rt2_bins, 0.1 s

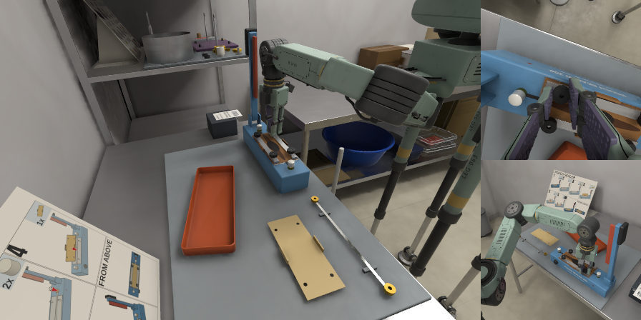R 643 -83 907, 0 0 -100, -57 82 -1, 22. Base. Camera 749 674 1281, 2 -84 -55, -100 2 -6

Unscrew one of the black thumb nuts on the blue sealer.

0 128 128 128 128 130 166 255 128 128 128
